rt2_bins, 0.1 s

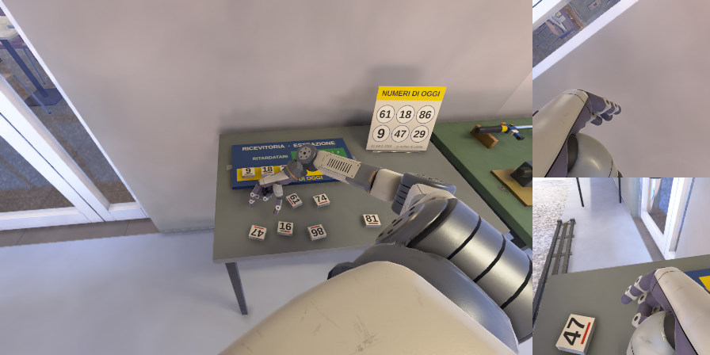R 461 -330 65, -30 53 -79, 87 50 0, 46, tips 15 5 124, 15 88 125, 6 43 74, -10 40 66, -22 39 60. L 528 48 594, 21 -97 11, -98 -21 -4, 96, tips 15 12 123, 21 -106 124, 4 -106 125, -13 -107 122, -28 -104 102. Base. Head -40 48. Camera 111 -50 713, 52 -43 -74, -64 -77 0

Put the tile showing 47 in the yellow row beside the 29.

0 126 131 128 128 128 133 133 128 128 128 128 128 128 128 128 128 128 128 128 128 128 128 128 128 128 128 128 128 0 128 128 128 128 128 128 128 128 128 128 128 128 128 128 128 128 128 128 128 128
